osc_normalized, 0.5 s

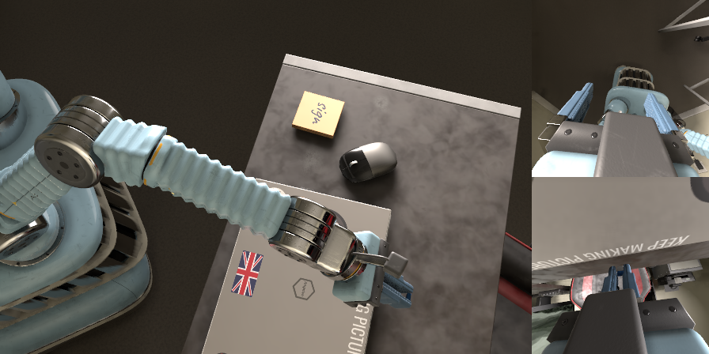R 579 -640 42, 54 -45 -71, 64 77 0, 13. L 425 202 214, 0 0 -100, 0 -100 0, 94. Camera 278 -805 959, 20 42 -89, 90 -44 0

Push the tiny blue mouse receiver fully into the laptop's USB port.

[-0.006, 0.051, 0.019, -0.004, 0.085, 0.062, 1.00, 0.000, 0.000, 0.000, 0.000, 0.000, 0.000, -1.00]
